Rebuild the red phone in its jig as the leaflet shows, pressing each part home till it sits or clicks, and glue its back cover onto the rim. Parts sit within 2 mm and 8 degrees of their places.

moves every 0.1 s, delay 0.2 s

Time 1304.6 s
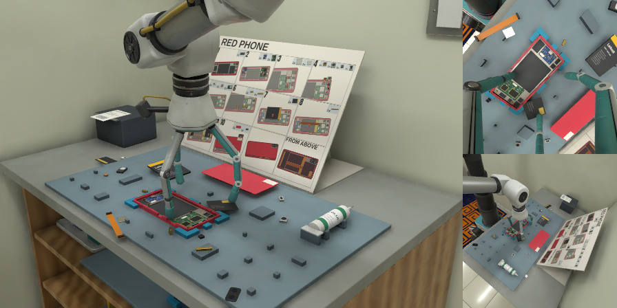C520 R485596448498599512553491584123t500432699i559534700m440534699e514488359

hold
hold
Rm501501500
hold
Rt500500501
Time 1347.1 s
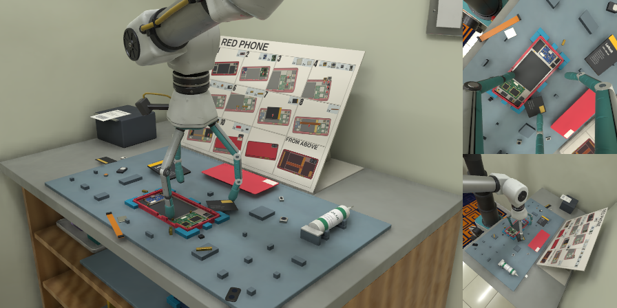C520 R486594447498599512553491584124t500431699i559534700m441534699e514487358

hold
R499499499
R499495499
hold
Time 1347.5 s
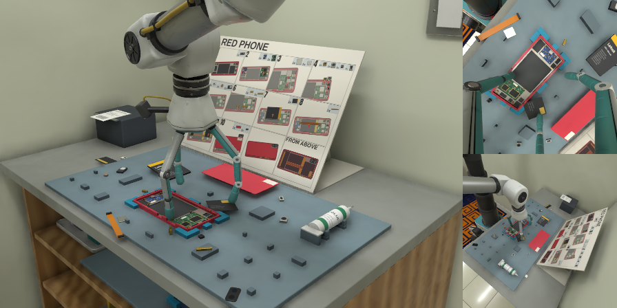C520 R485596447498599512553491584124t500432699i559534700m441534699e514488358

hold
R498503500
R498506500
R498507500
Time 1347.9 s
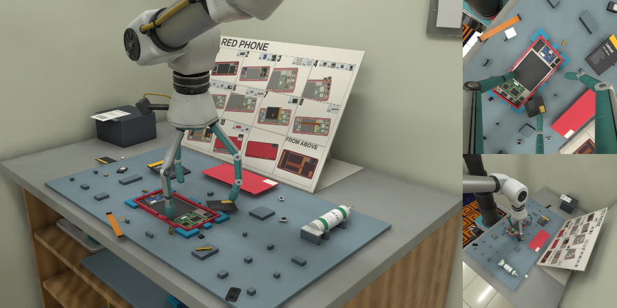C520 R486595447498599512553491584124t500431699i559534700m441534699e514487357

hold
R499499499
R499495499
hold
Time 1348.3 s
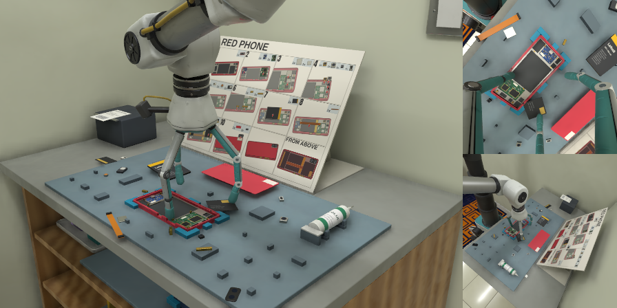C520 R485596447498599512553491584124t500432699i559534700m441534699e514488358

hold
R498502500
R498506500
R498507500
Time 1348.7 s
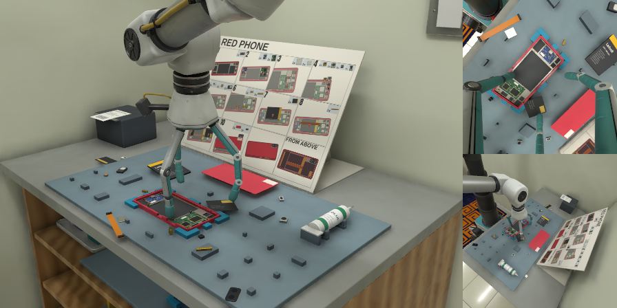C520 R486595447498599512553491584124t500431699i559534700m441534699e514487357

hold
R499499499
R499495499
hold
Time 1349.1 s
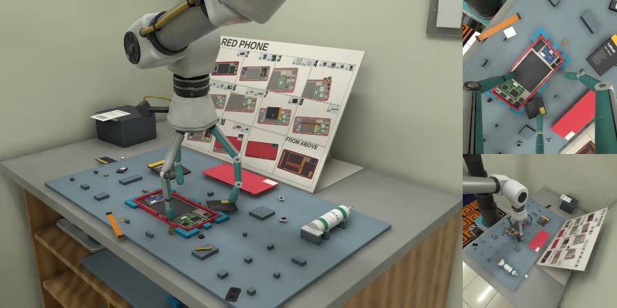C520 R485596447498599512553491584124t500432699i559534700m441534699e514488358

hold
R498502500
R498506500
R498507500
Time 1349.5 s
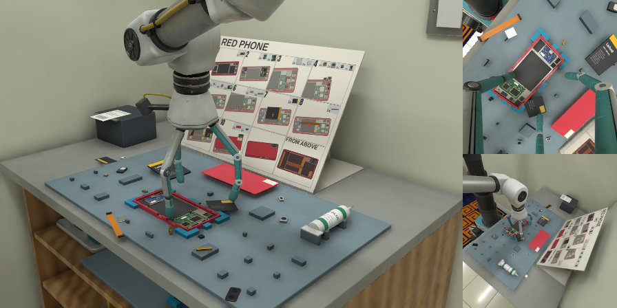C520 R486595447498599512553491584124t500431699i559534700m441534699e514488357

hold
hold
R498501499501500499500
R498498499501500500500
